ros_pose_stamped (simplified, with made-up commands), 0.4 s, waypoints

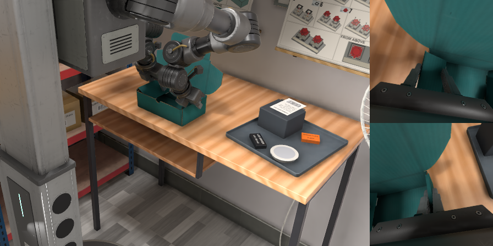R 494 -87 856, 69 0 -73, 0 -100 0, 8. L 497 108 868, 50 6 -87, 0 -100 -6, 50. Base. Camera -614 -887 1584, 68 52 -51, 63 -77 5
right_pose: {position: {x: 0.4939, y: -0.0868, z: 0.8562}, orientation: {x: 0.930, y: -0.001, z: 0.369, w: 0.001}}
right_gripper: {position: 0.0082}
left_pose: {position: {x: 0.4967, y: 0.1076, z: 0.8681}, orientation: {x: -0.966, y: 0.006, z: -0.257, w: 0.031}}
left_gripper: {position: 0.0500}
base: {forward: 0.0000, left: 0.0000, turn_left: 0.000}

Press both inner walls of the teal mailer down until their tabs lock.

right_pose: {position: {x: 0.4927, y: -0.0859, z: 0.8575}, orientation: {x: 0.929, y: -0.001, z: 0.371, w: -0.004}}
right_gripper: {position: 0.0003}
left_pose: {position: {x: 0.4998, y: 0.1037, z: 0.8618}, orientation: {x: -0.966, y: -0.003, z: -0.259, w: 0.000}}
left_gripper: {position: 0.0451}
base: {forward: 0.0001, left: 0.0000, turn_left: 0.000}
